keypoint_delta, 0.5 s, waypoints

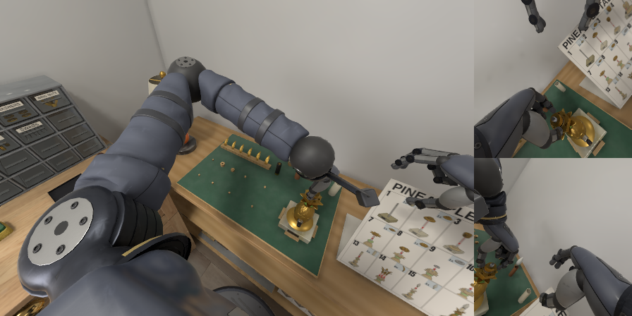R 360 285 212, -5 86 50, -8 -50 86, 59, tips 15 10 125, 24 83 125, 7 84 125, -10 40 66, -22 39 59. L 222 403 265, 0 100 0, -78 0 -62, 18, tips 14 -25 124, 17 -70 125, 7 -44 70, -10 -42 62, -21 -41 56. Base. Camera 612, 0 71 70, 100 0 0

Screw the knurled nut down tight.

R500500500499497504500502496t500501500i500499500m500499500r500500500l500500500 L500500500514500511486500489t500484496i501518496m500500500r500500500l500500500 B500500500
